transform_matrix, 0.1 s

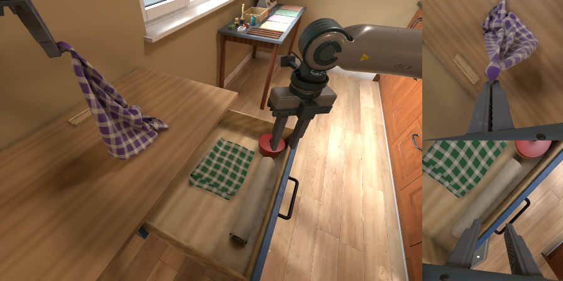R 476 -239 988, 0 0 -100, 1 -100 0, 41. L 603 291 1211, 34 14 -93, -87 -32 -37, 2. Base. Head -6 46. Camera 135 -8 1378, 69 -7 -72, -10 -100 0
right matrix: 1.000 0.005 -0.001 0.476 0.005 -1.000 0.001 -0.239 -0.001 -0.001 -1.000 0.988; gripper: 0.041
left matrix: 0.353 -0.870 0.344 0.603 -0.935 -0.324 0.142 0.291 -0.012 -0.372 -0.928 1.211; gripper: 0.002
base: 0.000 0.000 0.000
head: -0.099 0.800

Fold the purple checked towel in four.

right matrix: 1.000 0.005 0.000 0.476 0.005 -1.000 0.002 -0.239 0.000 -0.002 -1.000 0.988
left matrix: 0.402 -0.838 0.368 0.574 -0.915 -0.363 0.174 0.308 -0.012 -0.407 -0.913 1.247; gripper: 0.000
base: 0.000 0.000 -0.001
head: -0.099 0.799
